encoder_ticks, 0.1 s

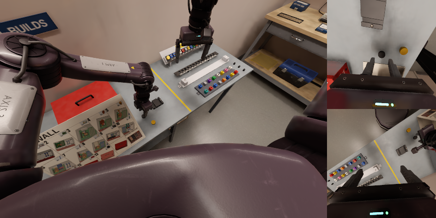R joints 135 27 -132 89 -74 39 142, 537 -203 339, 0 0 -100, 0 100 0, 110. L joints 97 6 -124 86 -67 13 -72, 451 57 70, -9 16 -98, -87 -49 0, 39. Torso joints 813. Base. Camera 123 -12 666, 48 -8 -87, -17 -99 0
3584,2359,549,3057,1208,2494,3667,110,3156,2113,633,3023,1286,2196,1229,39,813,0,0,2048

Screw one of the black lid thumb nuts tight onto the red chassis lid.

3585,2360,550,3059,1208,2493,3668,110,3137,2109,624,3010,1300,2182,1225,39,813,0,0,2048
